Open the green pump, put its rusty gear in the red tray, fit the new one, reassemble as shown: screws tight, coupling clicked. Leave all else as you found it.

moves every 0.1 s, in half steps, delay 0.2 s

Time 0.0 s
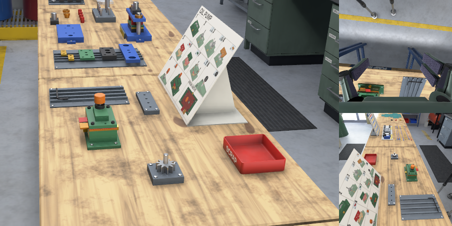C524 R371629602500600500468500595120e291609615

hold
B505499500
B517497500
B532495500
B545493500
B550492500
B548492500
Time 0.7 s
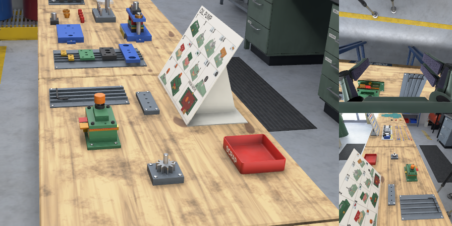C524 R380628604500600500468500595120e298609616

B540493500
B526496500
hold
hold
hold
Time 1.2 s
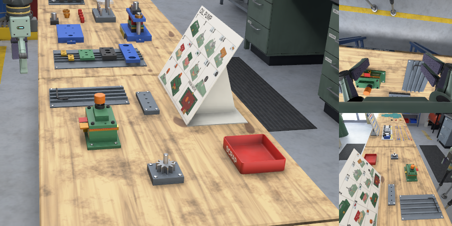C524 R402629608500600500468500595120e322609620

hold
hold
hold
R502498499500500500460
R518490495500500500460e509472492
R540482488500500500460e531462496
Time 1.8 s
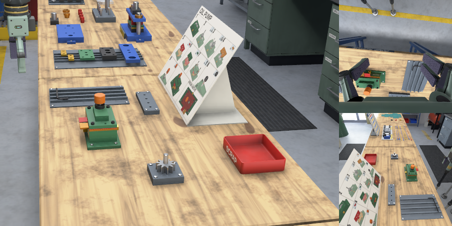C524 R400629607500600500468500595120e321609620

R569478478500500500460e573470516
R595480470500500500460e613488533
R611484465500500500460e634494531
R611490465500500500460
R613494464501500497463
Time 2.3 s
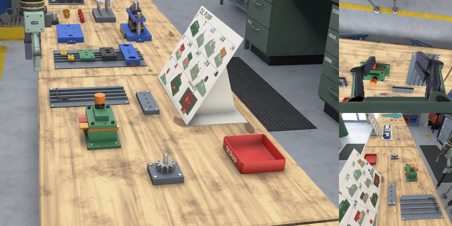C524 R415624603500600500468500595092e337603623

R615496464
R612504466
R603512467e600498484
R579520474
R548526485
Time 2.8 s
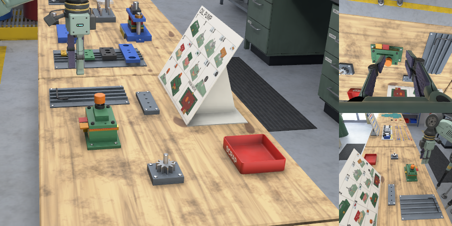C524 R446623594499600500468500595046e369597623

R521520496
R507510500
hold
R500502500500500500500
R498502501
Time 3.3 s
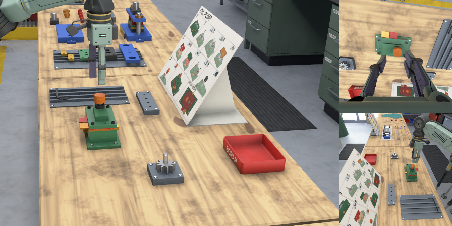C524 R458627590500600500468500595046e380599622

hold
hold
hold
R499516503
R497532507
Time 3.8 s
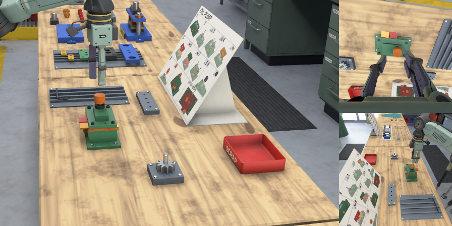C524 R458628591500600500468500595046e380599622

R498548508e488522515
R498554508e488522515
R498550504e492520513
R498536501
R500520500
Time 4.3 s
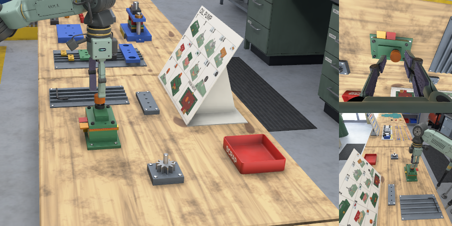C524 R458639592500600500468500595046e378603625

R500510500
hold
hold
R500498500500500500460
R500500500500500500460
R500500500500500500460
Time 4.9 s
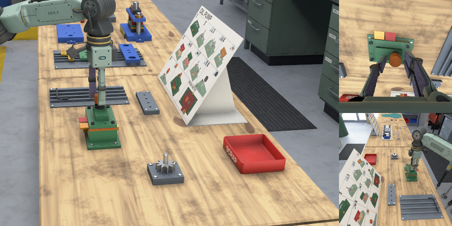C524 R458643592500600500468500595046e378606626

R500500500500500500460
hold
hold
hold
hold
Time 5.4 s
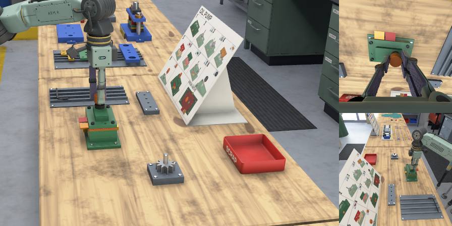C524 R458643592500600500468500595029e378606626

hold
hold
R500488500
R500476500
R500466500502498499500
R494464506502494499500
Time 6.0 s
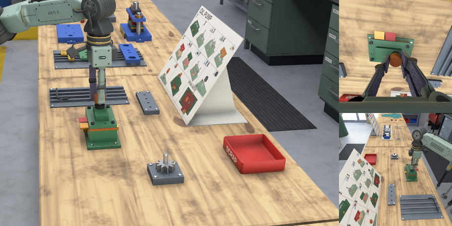C524 R458642592500600500468500595028e378606626

R479484530500488500500
R464508558498482501500e447508514
R453536574498478501500e430522520
R448560580500478500500e425536524
R451578578500480500500e426544523
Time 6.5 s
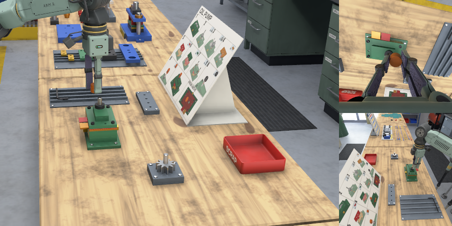C524 R452638601500600500458500591028e368606628

R457584569501480502500
R467580548501482502500
R480570528500484500500
R493550512502490499500
R498534504e491508501
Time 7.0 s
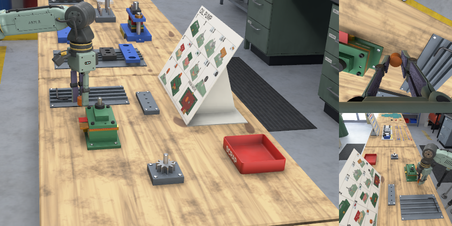C524 R441657617500600500443500582028e354616631

R500518500e497502499
R500506500
R500502500
hold
hold
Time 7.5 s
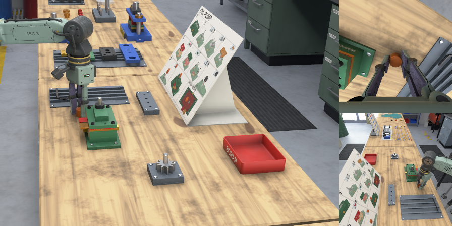C524 R440666619500600500439500579028e352619632

R500500500500500500518
hold
hold
hold
hold
hold
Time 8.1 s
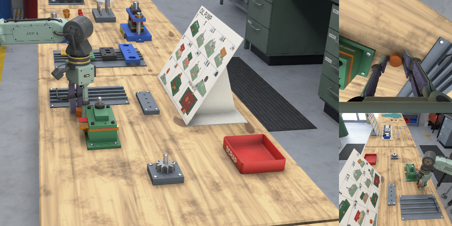C524 R440666619500600500439500579044e352620632

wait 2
R500478500
R502454496500498500496
R511428483500484500500e518454488
R523412466500468500500e531438482
R534412446500462500500e547432476
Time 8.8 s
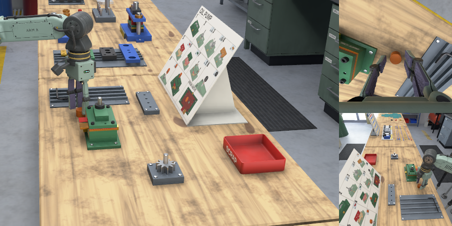C524 R440661618500600500439500579046e352618632

R544420430500460500500e558432471
R552434420500460500500e564438467
R554450416500460500500e577468475
R544498432500466500500e563500490
R531542456499472498500e535510498
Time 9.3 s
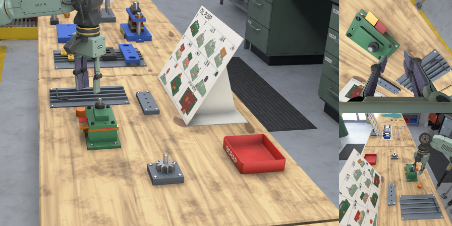C524 R450639603500600501415500553042e366600625

R516554477497484499500
R504544492
R500528500499500498500
R498514501500500500460
R500502500500500500460
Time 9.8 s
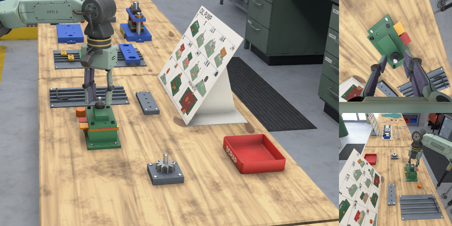C524 R458645592500600500406500535042e376602624

R500500500500500500460
R500500500500500500462
hold
hold
hold
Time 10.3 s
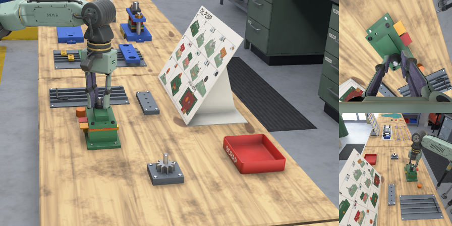C524 R458647592500600500406500535027e375602625

hold
hold
hold
R500482500
R499462503
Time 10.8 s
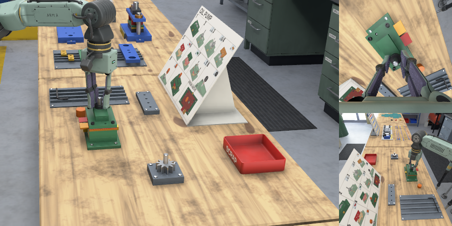C524 R458647592500600500406500535026e375602625

R499446510500496500500
R499446524500490500500e492474488
R497488567502482499500e477492501
R494538600502478499500e468520517
R495576609500474500500e467542527
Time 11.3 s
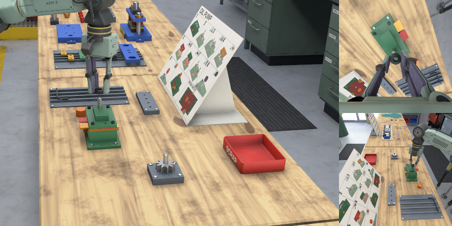C524 R458636596500600500405500530026e375598623

R496592599500474500500e473546525
R497592572502476499500e480542521
R498586547502478499500e485538517
R498566523502486499500e493528512
R500544507e497518507
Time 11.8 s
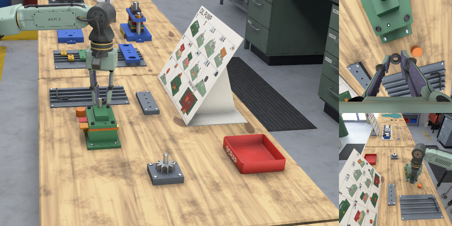C524 R456658621500600500400500507026e367608628

R500522500
R500508500
R500502500
hold
hold
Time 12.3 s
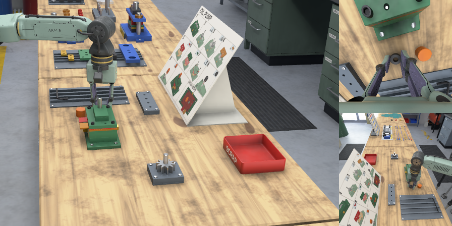C524 R456666623500600500400500503026e366613630

R499500498500500500516
hold
R500500500
hold
hold
hold
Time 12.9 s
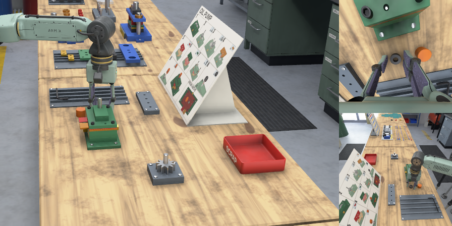C524 R456666622500600500400500503042e366613630

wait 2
R500476500500500500470
R492452506500498500500
R458444523500492500500
R422452545500486500500e423476493
R401462556500482500500e403482492
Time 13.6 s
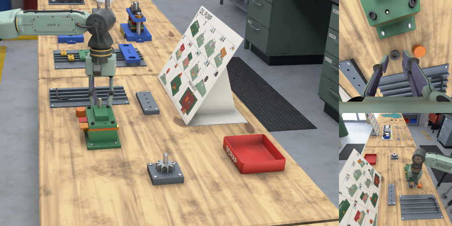C524 R454659623500600500400500502031e365611630

R393472559498482501500e401492489
R391482560498484501500
R396490560501484502500
R416500547501482502500
R443508530499484503500
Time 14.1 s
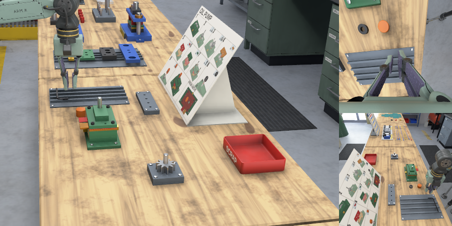C524 R424651640501600500401501485012e336608626

R474510515499490503500
R494506506
hold
R500502500
hold
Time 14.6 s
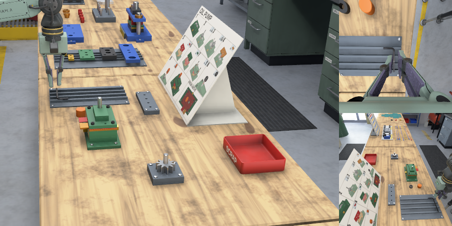C524 R416652644500600500403500477012e330610624

hold
R504516502e501502502
R506532506e501510504
R506540506e499516506
R504538502e496516505
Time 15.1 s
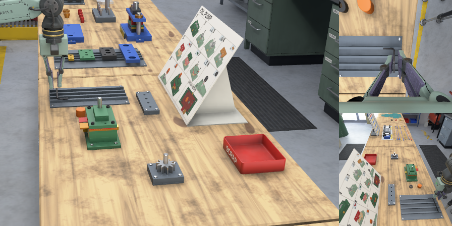C524 R417656644500600500403500477012e330611625

R502530499
R500522500
R498514501
R500506500
R500502500
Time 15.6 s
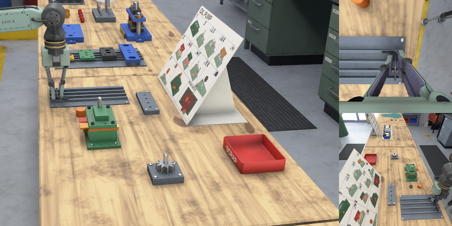C524 R417663645500600500403500477012e330614626

R500502500499500498494
R500502500499500498494
R500502500500500500494
R500502500500502500494
hold
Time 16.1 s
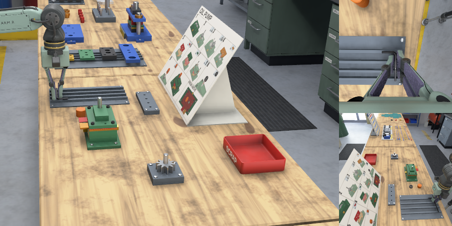C524 R417664645500600500403500477006e329614626

R500502500500500500500
hold
hold
R502482499500514500500
R504460495500536500500
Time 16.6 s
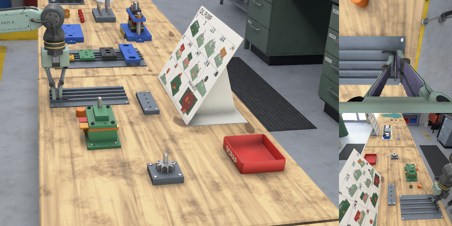C524 R417664645500600500403500477005e329614626

R514452481500570500500e519492504
R527454468500600500500e530498509
R536458457501614502500e542504513
R540464452501614502500e543490507
R544468447500616500500e543480503
